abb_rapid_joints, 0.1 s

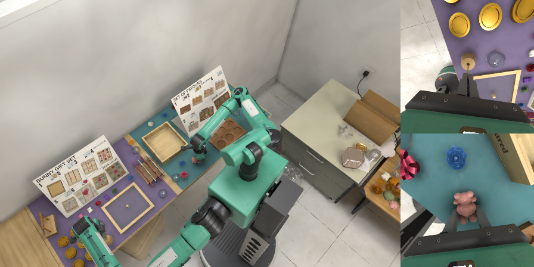R joints 74 35 -100 120 -111 81 36, 424 -101 17, -2 -1 -100, 79 -62 -1, 41. L joints 34 78 -37 92 87 -92 69, 492 578 103, -8 -12 -99, 87 -50 -1, 2. Torso joints 652. Base. Camera -147 519 1630, 36 -40 -84, -77 -64 -2
T_ROB_R: MoveAbsJ [74.2,35.1,-100.4,120.4,-110.7,80.5,36.3], vmax, fine, tool0;
T_ROB_R: g_MoveTo 40.8;
T_ROB_L: MoveAbsJ [34.4,78.0,-36.5,91.7,87.5,-92.1,69.2], vmax, fine, tool0;
T_ROB_L: g_MoveTo 2.2;
Set_torso [652.2];
Set_base [0.0,0.0,0.0];

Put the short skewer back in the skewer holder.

T_ROB_R: MoveAbsJ [74.1,35.0,-100.4,120.3,-110.6,80.5,36.2], vmax, fine, tool0;
T_ROB_R: g_MoveTo 31.4;
T_ROB_L: g_MoveTo 0.0;
